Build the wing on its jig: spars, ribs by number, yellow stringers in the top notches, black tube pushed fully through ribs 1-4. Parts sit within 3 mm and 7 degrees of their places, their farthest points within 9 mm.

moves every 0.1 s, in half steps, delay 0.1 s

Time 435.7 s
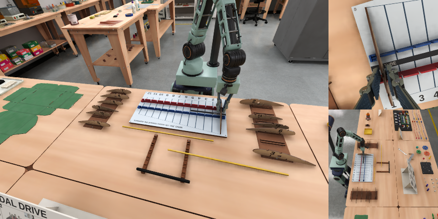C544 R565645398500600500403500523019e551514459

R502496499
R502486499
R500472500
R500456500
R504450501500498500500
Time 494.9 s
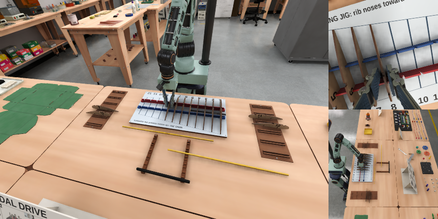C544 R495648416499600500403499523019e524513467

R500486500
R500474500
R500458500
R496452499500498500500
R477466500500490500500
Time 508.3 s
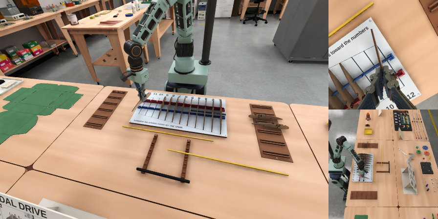C544 R460636419498600500412499548003e516515464

R563516511502468499500
R535514505499482498500
R515508500499492498500
hold
R500502500
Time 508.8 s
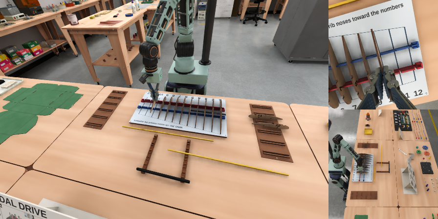C544 R475640421499600500403499523003e519512471

hold
hold
R500508500
R501518502500502500500
R501528502
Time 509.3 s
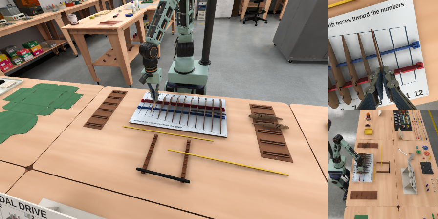C544 R475641421499600500403499523003e519513470

R498534501
R498532501
R501526502
R501520502
R500514500
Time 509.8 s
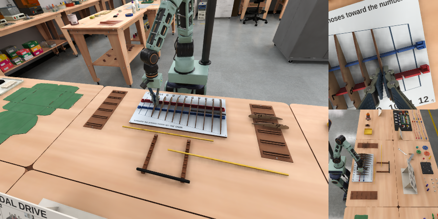C544 R475648421499600500403499524003e518515464

R500514500
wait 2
R500508500
R500502500500500500513
hold
R500500500
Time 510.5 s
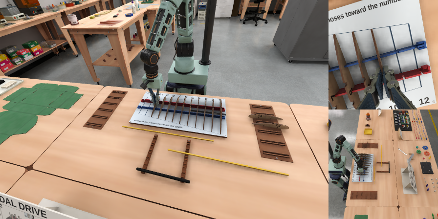C544 R475648421499600500403499524003e517515464

hold
R500496500
R500486500
R500472500
R502450499
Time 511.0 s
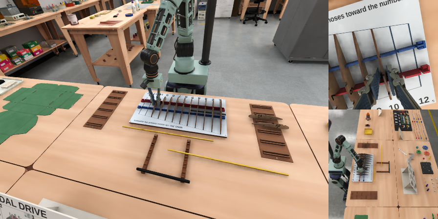C544 R475647421499600500403499524019e518514465

R505438496500498500500
R524454489500492500500
R546478479500484500500
R578494468502472499500
R605500458502464499500
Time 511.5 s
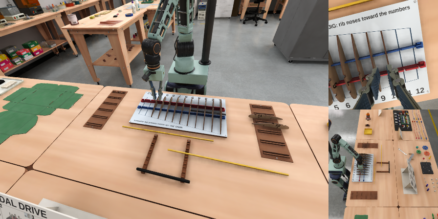C544 R480636419499600499402499518019e520511475

R620500454500460500500
R624500455500458500500
R625500459499456498500
R624502461499456498500
R625502463499458498500e533506478
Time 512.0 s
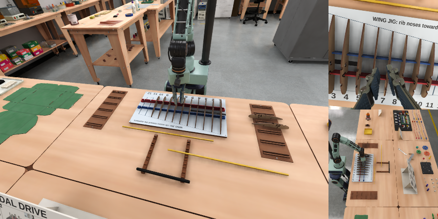C544 R511636407498600500402498480019e525511475

R627500464499458498500
R626500469501458498500
R627502473501458498500
R628502475499458496500
R628500476499458496500
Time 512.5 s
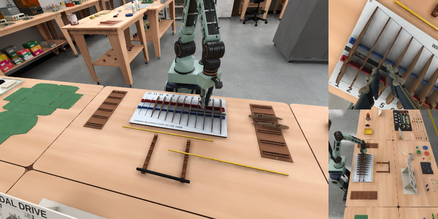C544 R545636398498600500417499444019e535514467

R629500478499456498500
R628502481499458498500
R631502484499458498500
R631500486499458498500e556530470
R632502490501456498500e560534471
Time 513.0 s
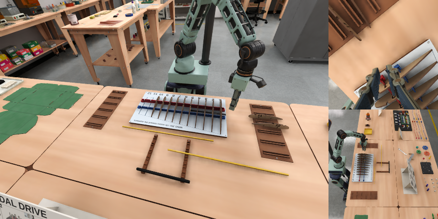C544 R581636393499600500446499416019e547520458

R631504492501458498500
R621508493499462498500
R605510497499466498500
R573508500499476498500
R537506500499488498500
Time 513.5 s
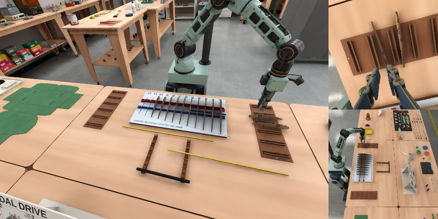C544 R614637391498600501481500402019e563530450

R515502500499494498500
hold
hold
R498500499
hold
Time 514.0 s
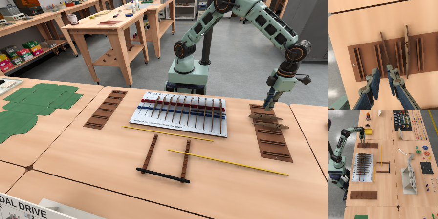C544 R619638391499600501487500401019e565533449

hold
R498510486500502500494
R496522472
R495542476
R497554488
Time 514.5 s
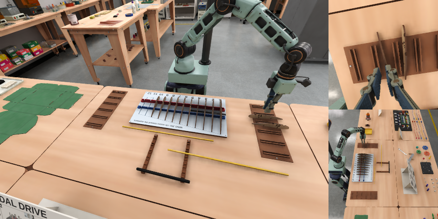C544 R619640388499600501486500401013e566535446

R499546498498500499500
R500530500498500499487
R500512500
R500504500
hold
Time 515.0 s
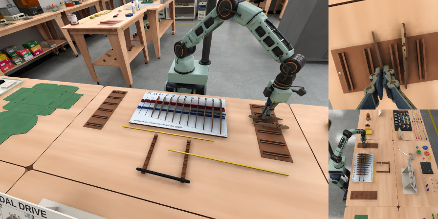C544 R619650386500600500486500401003e567538444

R500500500
R498488501
R494470500500502500500
R472440497500508500500
R445424497500516500500
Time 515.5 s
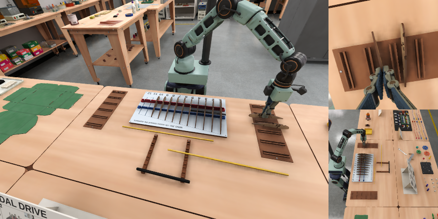C544 R618647386500600500486500401003e566537444

R408438499500526500500
R382464500501536502500
R369486501502540501500
R364496503502540501500
R365500509501540502500e453470532
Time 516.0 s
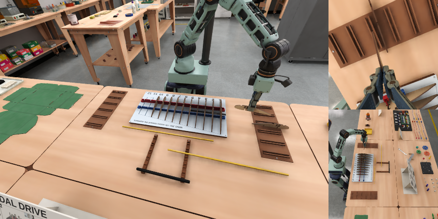C544 R592634386500600499460499408003e552524453

R366500513501540502500e458472535
R369500516501540502500
R368500518501540502500
R367500523501540502500
R370498526501540502500
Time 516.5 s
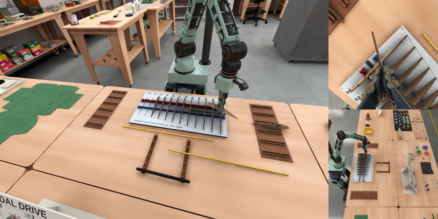C544 R556634390500600500429500430003e539516461

R371498530501540502500
R374500533501540502500
R375500535501540502500
R372500540501540502500
R371500544501540502500
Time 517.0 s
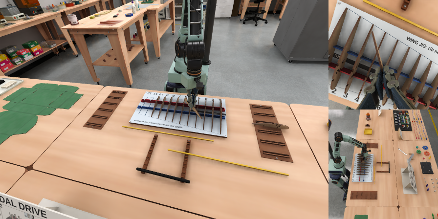C544 R521634398500600500408500461003e528513469

R376500547501540502500
R377500549501540502500
R376502554501540502500
R377508557501538502500
R385514557501536504500
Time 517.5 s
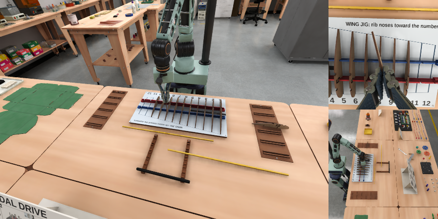C544 R487634412500600499400500498003e521511473

R404522550501532504500e484508473
R430526538501524502500
R462520521501514502500
R486510508
R496504501
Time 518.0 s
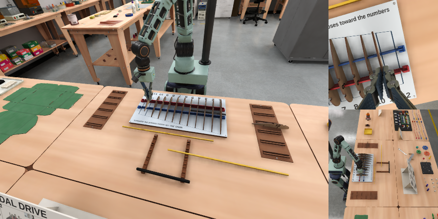C544 R465640424500600500403500523003e516513468

hold
hold
hold
R502510499502500499500
R504520501
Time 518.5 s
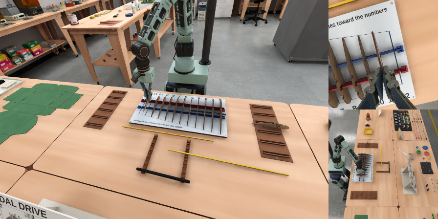C544 R464640424499600500403499523003e516513467

R502528501
R501532502
R500532500
R500526500
R500518500
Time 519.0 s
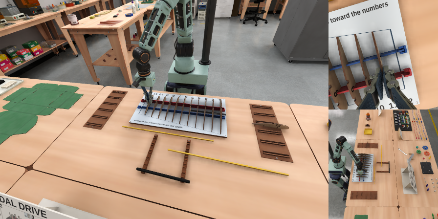C544 R465647424499600501403499523003e515516461

R500514500
hold
R500516500
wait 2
R500508500
R500502500500500500513
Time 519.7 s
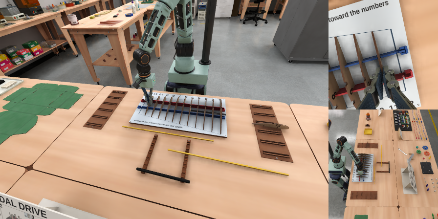C544 R465648424499600500403499523003e514516460

hold
R500500500
hold
R500496500
R500486500
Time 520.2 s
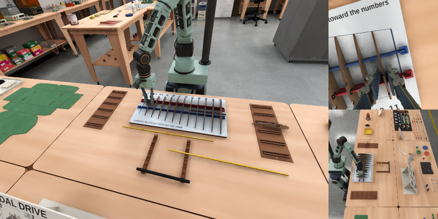C544 R465648424499600500403499523019e514516461

R500472500
R502456499
R505448496500502500500
R523462487502508499500
R547486474502514499500
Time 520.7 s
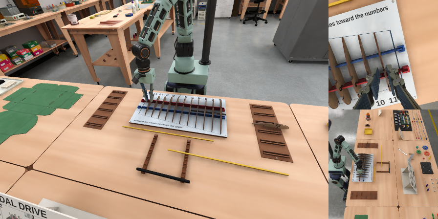C544 R465640424499600500403499524019e516513468

R577500458500524500500
R601502447500532500500
R615500445499536498500
R619500442499536498500
R621500443499538498500
